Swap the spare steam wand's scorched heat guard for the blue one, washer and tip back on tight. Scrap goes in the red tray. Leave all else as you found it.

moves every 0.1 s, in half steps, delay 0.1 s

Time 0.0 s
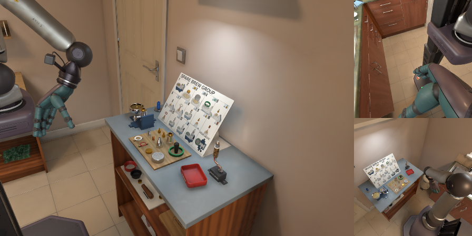C530 R412598405524578443406533505096t515488623i521606624m504606625r487607622l472604602e361493443

hold
B502497500
B506489500
R501500498 B512477500
B518466500
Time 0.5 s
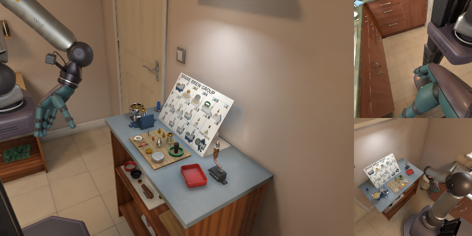C530 R415598403524578442406533505096t515488623i521606624m504606625r487607622l472604602e366493441

B523457500
B526450500
B528446500
B530444500
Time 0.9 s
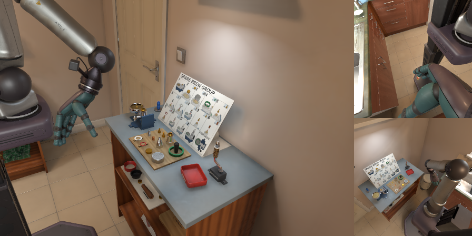C530 R437598392524578443406533505096t515488623i521606624m504606625r487607622l472604602e387493431

B530444499
B528446499
B525451500
B522459500
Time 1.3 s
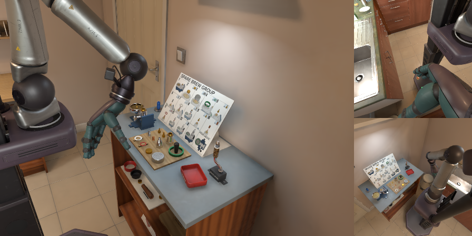C530 R462598380524578443406533506096t515488623i521606624m504606625r487607622l472604602e410493419

B517468500
B512478500
B506489500
hold
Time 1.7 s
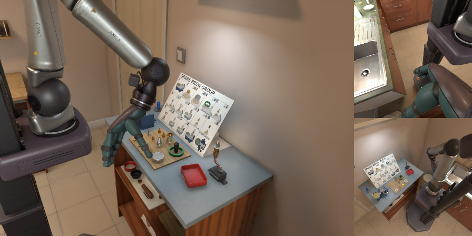C530 R473598375524578443406533506096t515488623i521606624m504606625r487607622l472604602e421493414

hold
hold
hold
hold
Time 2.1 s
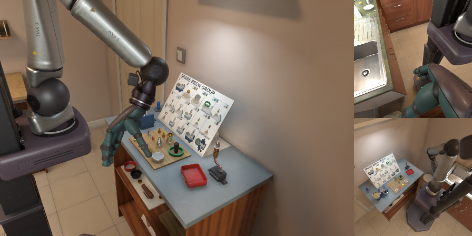C530 R471598375524578442406533506096t515488623i521606624m504606625r487607622l472604602e421493414

hold
hold
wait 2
Ri501500500r500489501l500498501
Ri502500500m501500500r500458494l502476507
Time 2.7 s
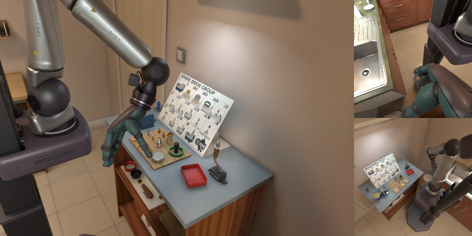C530 R472598375524578443406533506096t515488623i521606624m504606625r487605622l472604602e421493413

Rm502500500r502436467l506446496
Ri502500500m502500500r503447447l507438468
Rr502475452l504461454
Rl502487464
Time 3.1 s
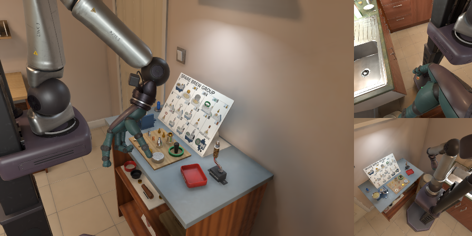C530 R472598375524578442406533506096t515488623i524605624m506606625r490539574l478539578e421493413

hold
Rt500501500i500499500m500499500r500500498l501500494
R519498522502524494500t500512501i500485501m500488500
R553496558503560485500
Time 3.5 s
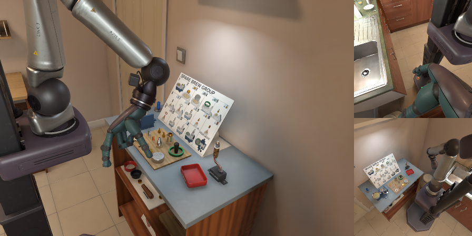C530 R472598376523578442406534508096t515491624i524601625m506604625r490540567l479539561e422493413

R582494590503592478500t500515501i500487500m500488500
R596494601500608474500t500513500i500489500m500488500l500500499
R595496596500614471500t500513500i500488500m500488500
R590496585496614466500t500513500i500488500m500488500
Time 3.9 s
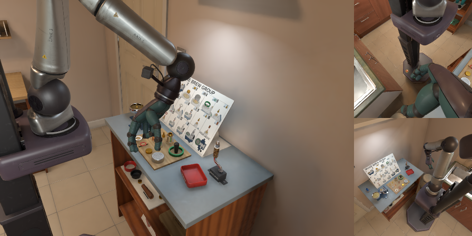C530 R486597391499577436431546556062t515508624i524583625m506587625r490540567l478539560e435497411

R583498571492612461500t500511500i500495500m500488500
R578500556487612458500t500503500i500495500m500495500
R574502544485610457500t500502500m500495500
R571502537483610457500t500499500i500499500m500499500
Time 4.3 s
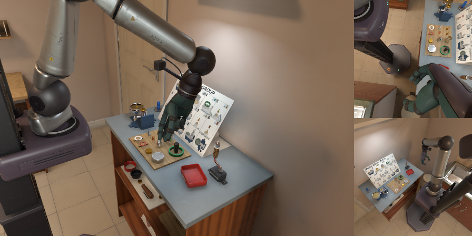C530 R498597402475576440490560580045t515516624i524576625m506577625r490540567l478539560e441499412

R571502535481610456500t501510499i499496500m500494499r500501498l501500499
R571502535479610455500t500501500i500499500m500499500r500501500l501500500
R569502533479610455500t500511498i500493499m500494498r500501498l500500499
R567502532479610455500t499498500i500501500m500501500r500500501l500500501
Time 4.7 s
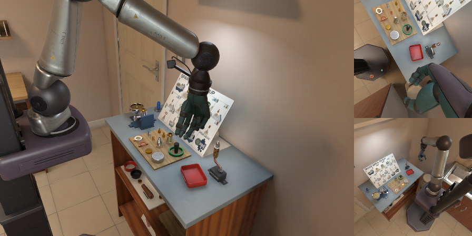C530 R510598408459578453552563558037t515521624i524573625m506573625r490540566l479539559e441499416

R567502532481610456500
R566500531479610455500t500495501
R566502534481610456500
R566504541481610456500
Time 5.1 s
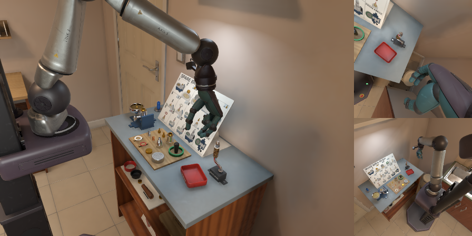C530 R521599415454585472587549505039t515520624i523574625m506574625r490540566l479539560e443500425

R567508554485610457500
R569512569490610457500e538534580
R572516588497612457500e547544586
R573522603501612458500e552556592
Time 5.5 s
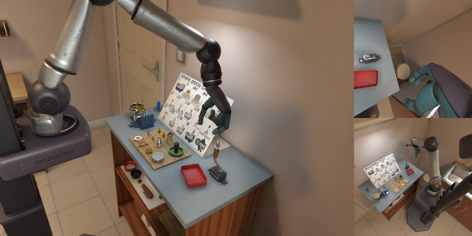C530 R533601427465593493580526446040t515520624i523574625m506574625r490540566l479539560e449505438

R573528618505612456500
R574532628507610457500
R557526607507588464500
R534516565505554477500
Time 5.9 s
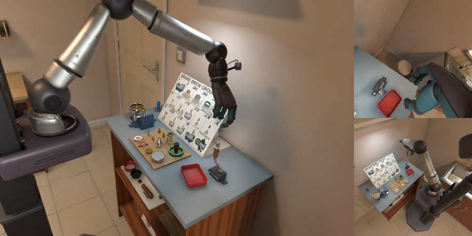C530 R547606448490599511538514409040t515520624i523574625m506574625r490540566l479539560e457517455

hold
hold
hold
hold
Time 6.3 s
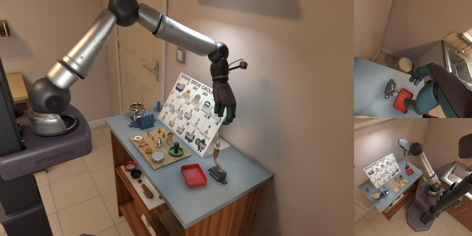C530 R549607451496599513529514405040t515520624i523574625m506574625r490540566l479539560e458519457

hold
hold
R498498496
hold
R498498496
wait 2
R495518497497526501500t500501500i500499500
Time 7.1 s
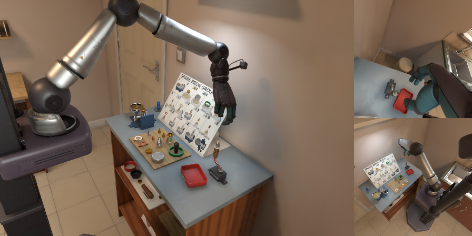C530 R548607451496599513529514405040t515520624i523574625m506574625r490540566l479539560e458519457

R492536497494552498500t500509499i500496500m500497500r500500499l500500499
R491554499491572499500t500503500
R493558500490578501500t501511498i500495499m500495499
R492558497492580502500t500499500i500499500m501500500
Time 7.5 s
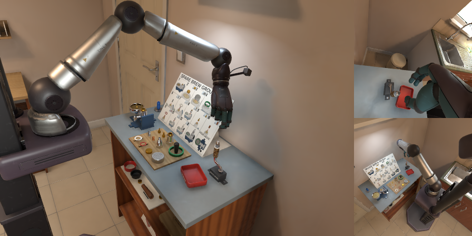C530 R548614451501600510495510401031t515525624i523570625m506571625r490540566l478539559e464528462

R491558496492576502500t500498500m500500501r500500501l501500500
R493562496493560503500t499495501
R495562497496540502500
R497546498
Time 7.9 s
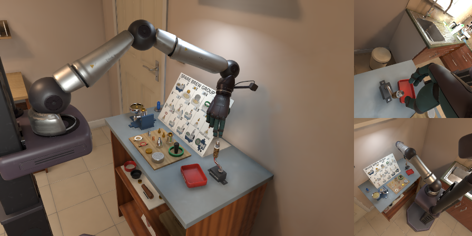C530 R547625450502600505459505409033t515523624i523570625m506571626r490540566l479539559e472541463

R497524498
hold
hold
R498500499500500500500
hold
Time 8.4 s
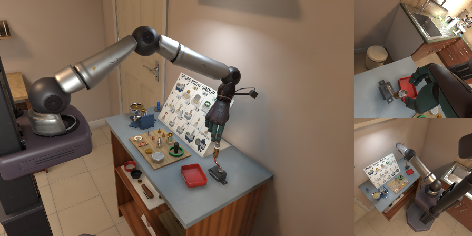C530 R547628450502600505456505411033t515523624i523570625m506571626r490540566l479539559e473543463

R498510499t500504500i500498500m500498499r500500499
R500532500t501508499i500496500m500495499r500500497l500500498
R499548502t500503500i500499500m500498500r500500499l500500501
R500554500t500498500r500500501l500500501
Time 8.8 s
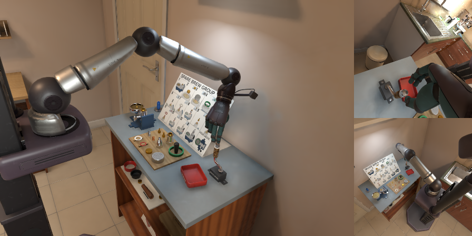C530 R547631450502600505455505411025t515528624i523568625m506568625r490540565l479539558e474546463

R500544500
Rr500500501
hold
hold
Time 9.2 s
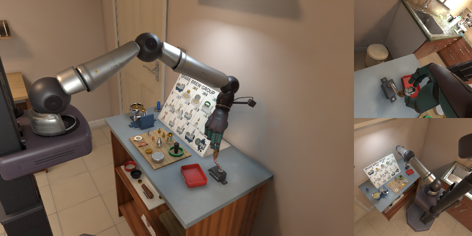C530 R547638451502600505455505411029t515524624i523569625m506569625r490540566l479539560e476549464

Rt500504500i500495500m500495500
hold
Rt500504500i500495500m500495500
Rt500504500i500495500m500494500
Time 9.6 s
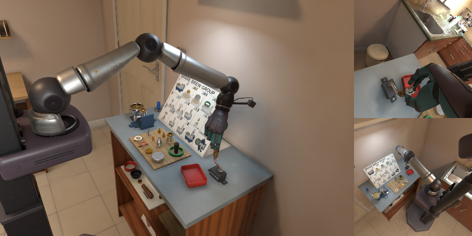C530 R547638451502600505456505411021t515528624i523564625m506564626r490540566l479539560e476549464

Ri500495500m500495500
Rt500504500i500495500m500494500
Rt500504500i500494500m500497500
Rt500502499i500498499m500498498
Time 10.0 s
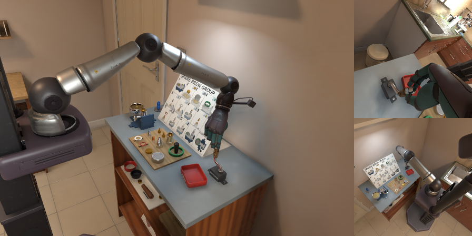C530 R547638451502600505456505411014t515530625i524560626m506559626r490540566l479539560e476549464

R498500499t501509497i499496498m500495497r500500498l500500498
Rt501514495i499494497m500493496r500500497l501500497
Rt501511497i499495498m500495498
Ri499494498m500494498r500500497l501501497
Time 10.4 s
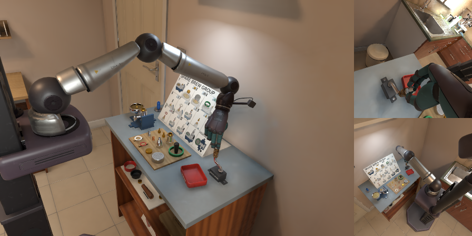C530 R547638451502600505456505411012t515532624i524559625m506559625r490540564l479539557e476549464

Rr500500497
Rl500500498
Rr500500497l500500498
hold
R498498499500496500500t501511497r500501497l500501498
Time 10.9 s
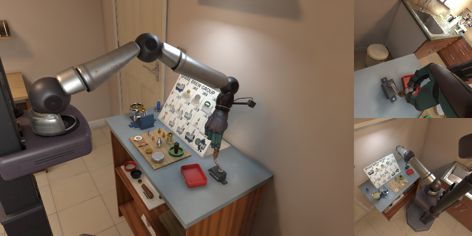C530 R547638451502600505456505411012t515532624i524559625m506559625r490540560l479540554e476549464

R498498499500476500500
R498498499500450500500m500495498r500501498l500501498
R499498497501414498500
R501496498501384498500e444418513
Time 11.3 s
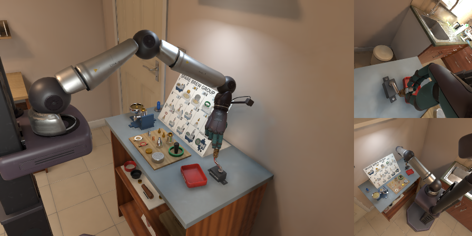C530 R547638451501600505479505402012t516532624i524559625m506559625r490541557l478541552e472544466

R501496498500364500500t500510498i499496499r499501499l500501499
R500496500498356499500t500511497i499495499
R500496500498354499500t500512496m500494497
R499498502500354500500i499495498r500501499
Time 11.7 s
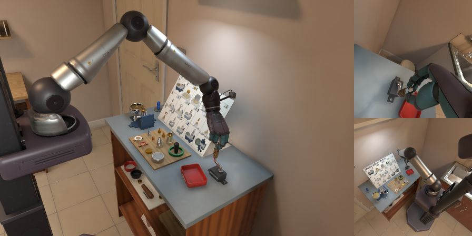C530 R548638450497600504556505417012t516532624i524558625m506559625r490542557l478542551e462529464

R499498502500360500500
R497498501501366498500t499511497r500501499
R497498501503378499500
R497498501503392499500
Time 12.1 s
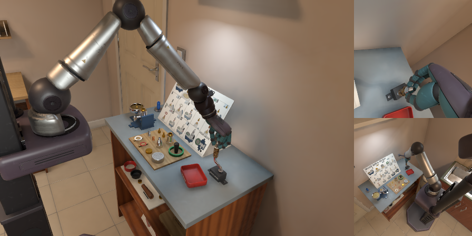C530 R547638451494600500598506482012t517533624i524560625m507559625r490543556l478542551e464519446

R497498501503400499500e541498299
R497498501503404499500
R497498501503404499500e535556276
R497498501503404499500
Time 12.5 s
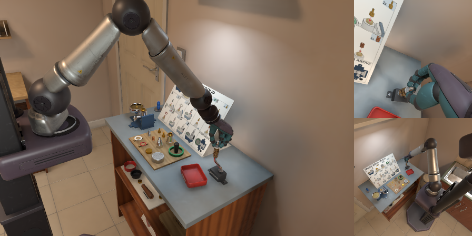C530 R547638451494600496592507539012t516533624i524559625m507560625r490543556l478542551e471521412

R497498501504396501500
R497496501504382501500
R499494497504370501500
R501494496504362501500
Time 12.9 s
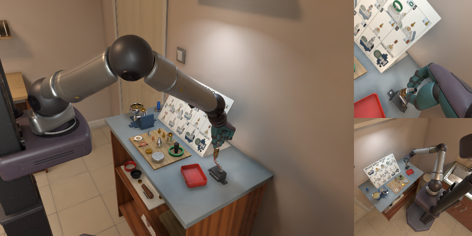C530 R547638451497600493548507587011t515532624i523557624m507560625r490543556l478542551e476544381

R499494494503358502500i500498500
R498494496503356502500
R498496496502354504500
R497496498502354504500t497510496i499496498m499493497
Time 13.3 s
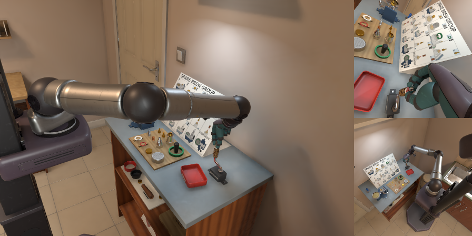C530 R547638451503600494468507594011t518533624i524558625m507560625r490543556l478542551e484564385

R497496498502354504500e555554646
R497496498501354503500t496509497i499495498
R497496498499366504500
R497496498498390503500
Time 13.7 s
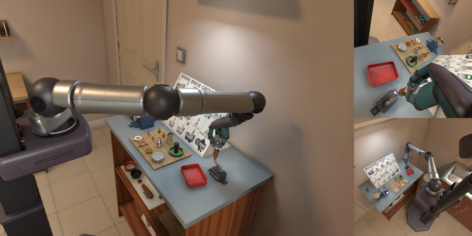C530 R547638451506600498408506539011t517534623i524559625m506560626r490543556l478542551e492571409

R496496499498424503500t498504499i499498500m500496499
R496496499499458502500t501500500i500501500m500499500
Rt501498500i500503500m500502500
Rt500496500i500504500m500504500
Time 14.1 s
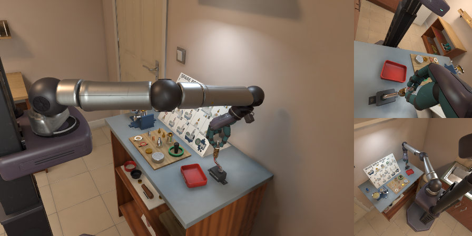C530 R547638451506600500400506506014t518532624i524560625m506561626r490543556l478542551e493572418

Rt499494500i500508500m500508499r500499502l500499501
R497498498t498493500r500497503l500500503
Rt498497501m500504500r500498506l500499503
Rm500501500r500499504l501498506
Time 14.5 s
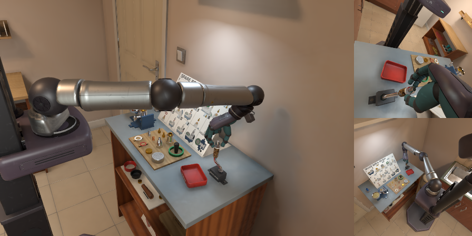C530 R547637451505600500400505505028t517525624i524567625m506568625r490540559l478541553e493572418

Rt499501500r500500503
Rt499500500r500500502l500500503
Rr500500502l500500502
Rr500500502
Rr500500502
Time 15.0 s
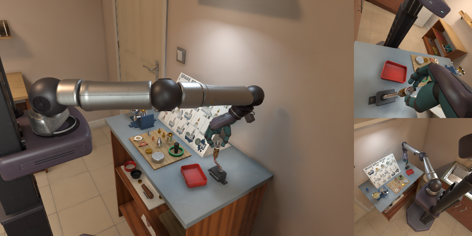C530 R547637451505600500400505506027t515526624i524568625m506568625r490540564l478539559e493572418

Rr500500502l501500501
Rr500500502
hold
hold
R494498501
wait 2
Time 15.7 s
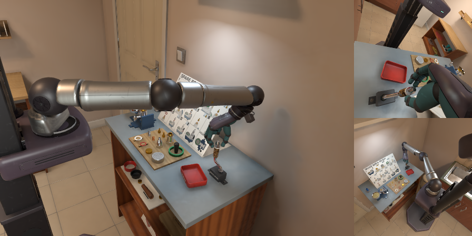C530 R547637451505600500400505506027t515526624i524568625m506568625r490540566l479540559e493572418

hold
R497498501500524500500
R497498501500552500500e498506460
R498498499500590500500
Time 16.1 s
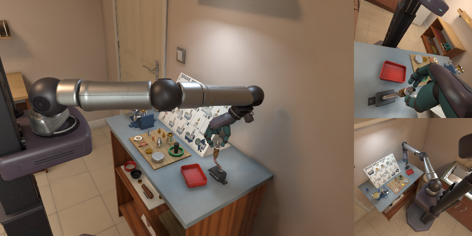C530 R547637451505600499402505517027t515526624i524568625m506568625r490540566l479540559e493572415

R497498501500618500500
R498498499500638500500
R499496502503646499500e455470351
R499494502503648499500
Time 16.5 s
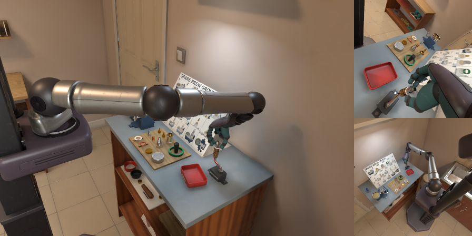C530 R547638451503600494438507578027t515526624i524568625m506568625r490540566l479540559e489568395

R498494503503648499500
R496496502503648499500
R496498502503648499500
R496498502502642497500
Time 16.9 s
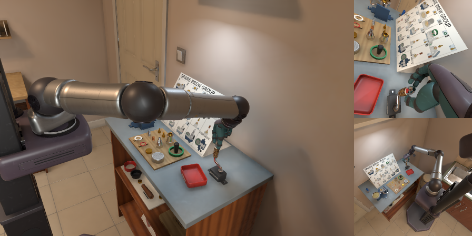C530 R547638451498600493519507598027t515526624i524568625m506568625r490540566l479540559e479555378

R497500501502636497500
R496500499502622497500
R497498498501610498500
R499494494499600497500
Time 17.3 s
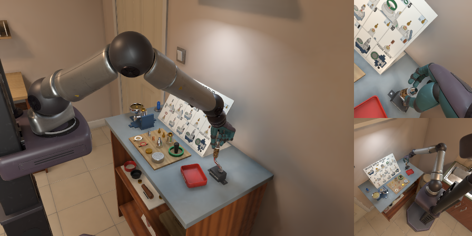C530 R547639452494600497580507560027t515526624i524568625m506568625r490540566l479540559e473529396

R502490494499596497500e467416718
R503488495498594496500e460448718
R502488497498596496500e457476711
R502490497498602496500e455502707
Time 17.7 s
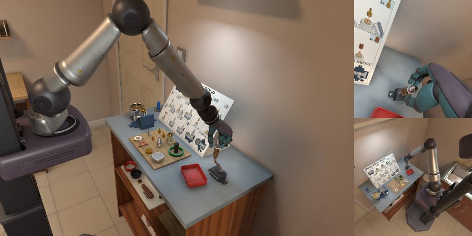C530 R547639451493600500599507508027t515526624i524568625m506568625r490540566l479540559e467518431

R502490497498616496500
R501492498497630498500
R500492500497640498500
R498494499497646498500e502578602
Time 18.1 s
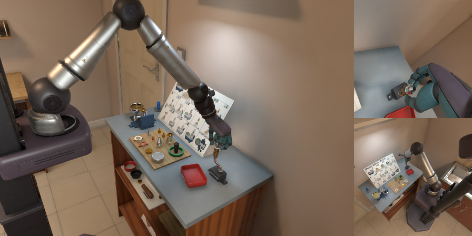C530 R547638451495600505580507441027t515526624i524568625m506568625r490540566l479540559e461524460

R497496501496646499500
R496498499497648501500
R494500501499648502500
R494500501499648502500
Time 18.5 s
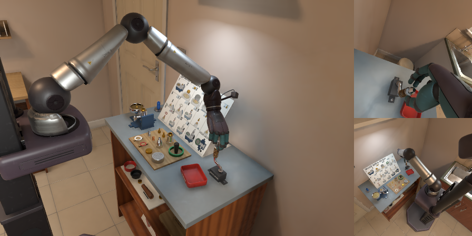C530 R548637450501600506507506400027t515526624i524568625m506568625r490540566l479540559e467538468

R494500501501648503500
R493498500501638503500
R493498500502616504500
R493498500502584504500t500505500i500495500m500495500
